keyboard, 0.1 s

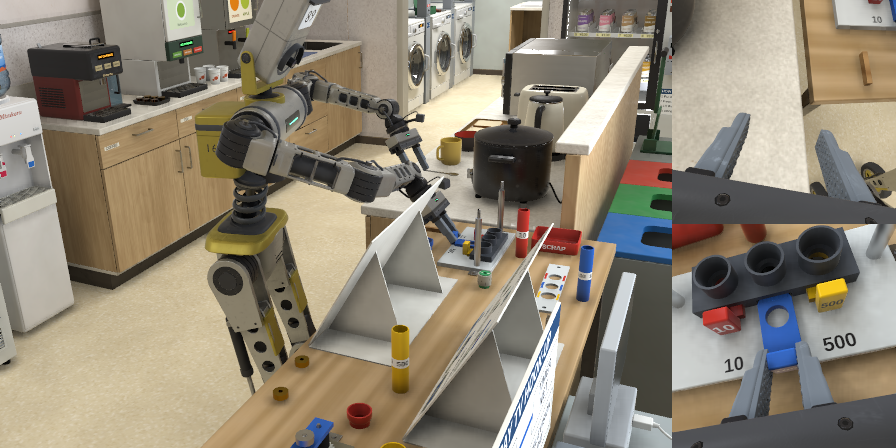R 291 771 1813, 58 76 -29, -45 0 -89, 23. L 228 679 2131, 42 82 -38, -66 -1 -75, 61. Base. Camera 804, -1 37 93, 100 4 0

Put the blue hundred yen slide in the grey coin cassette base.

R> d8 s4 x22
